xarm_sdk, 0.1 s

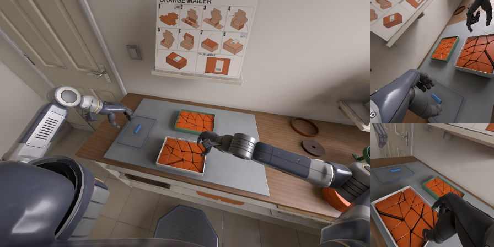R 409 12 137, -13 33 -94, 92 38 0, 35, tips 15 13 125, 15 80 125, 7 44 74, -10 40 66, -21 39 59. L 419 393 211, 0 0 -100, -84 54 0, 48, tips 15 -15 125, 21 -78 125, 4 -77 125, -13 -77 122, -28 -78 109. Base. Head 13 50. Camera 108 19 668, 63 14 -77, 23 -97 0
right.set_servo_cartesian([409.5, 12.2, 137.5, 179.7, -20.5, 112.5])
right.set_gripper_position(306)
right.move_thumb(14.9, 12.6, 124.5)
right.move_index(14.8, 80.4, 125.3)
right.move_middle(6.7, 43.9, 73.8)
right.move_ring(-9.9, 40.2, 65.9)
right.move_little(-21.3, 38.7, 59.2)
left.set_servo_cartesian([418.6, 393.2, 211.3, 180.0, -0.3, -122.7])
left.set_gripper_position(421)
left.move_thumb(14.7, -15.0, 124.5)
left.move_index(20.7, -78.2, 125.3)
left.move_middle(4.0, -77.0, 125.3)
left.move_ring(-12.7, -77.3, 121.5)
left.move_little(-28.0, -78.3, 109.3)
base.move(0.0, 0.0, 0.0)
head.move(13.0, 50.0)

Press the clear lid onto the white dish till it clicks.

right.set_servo_cartesian([423.0, -39.3, 153.7, 180.2, -17.5, 109.3])
right.set_gripper_position(305)
right.move_thumb(15.1, 12.7, 124.5)
right.move_index(14.8, 80.6, 125.3)
right.move_middle(6.7, 43.9, 73.9)
right.move_ring(-9.9, 40.1, 65.9)
right.move_little(-20.9, 38.8, 59.0)
left.set_servo_cartesian([432.3, 398.0, 191.5, 180.3, 0.0, -131.2])
left.set_gripper_position(378)
left.move_thumb(14.7, -17.4, 124.5)
left.move_index(20.7, -75.6, 125.3)
left.move_middle(4.0, -75.2, 125.3)
left.move_ring(-12.7, -75.4, 121.5)
left.move_little(-27.9, -77.8, 109.3)
